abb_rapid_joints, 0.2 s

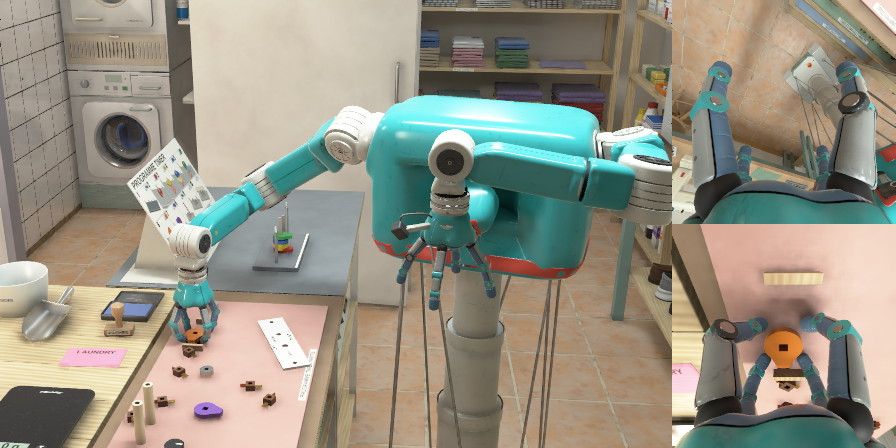R joints -28 52 16 107 -125 85 116, 204 -570 23, 1 0 -100, 50 87 1, 51, tips 0 -32 123, 32 0 123, 0 32 123, -32 0 123. L joints 94 29 -66 91 -83 98 -8, 418 24 330, 0 0 -100, 0 -100 0, 126, tips 0 73 123, 73 0 123, 0 -73 123, -73 0 123. Torso joints 584. Base. Camera 1638 296 902, -87 -33 -35, -35 94 0
T_ROB_R: MoveAbsJ [-28.0,52.0,15.5,107.3,-124.9,85.0,116.1], vmax, fine, tool0;
T_ROB_R: g_MoveTo 50.7;
T_ROB_R: Set_thumb [0.0,-32.1,122.9];
T_ROB_R: Set_index [32.5,0.0,123.0];
T_ROB_R: Set_middle [0.0,32.0,123.1];
T_ROB_R: Set_ring [-31.9,0.0,122.9];
T_ROB_L: MoveAbsJ [93.5,28.8,-66.0,91.4,-83.1,97.5,-7.8], vmax, fine, tool0;
T_ROB_L: g_MoveTo 126.1;
T_ROB_L: Set_thumb [0.0,72.7,123.1];
T_ROB_L: Set_index [72.8,0.0,123.1];
T_ROB_L: Set_middle [0.0,-72.8,123.1];
T_ROB_L: Set_ring [-72.8,0.0,123.1];
Set_torso [584.3];
Set_base [0.0,0.0,0.0];

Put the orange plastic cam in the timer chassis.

T_ROB_R: MoveAbsJ [-28.0,52.0,15.5,107.4,-124.9,85.0,116.1], vmax, fine, tool0;
T_ROB_R: g_MoveTo 39.8;
T_ROB_R: Set_thumb [0.0,-26.1,120.9];
T_ROB_R: Set_index [22.5,0.0,120.0];
T_ROB_R: Set_middle [0.0,22.0,120.1];
T_ROB_R: Set_ring [-21.9,0.0,119.9];
Set_base [-0.1,-0.1,0.0];
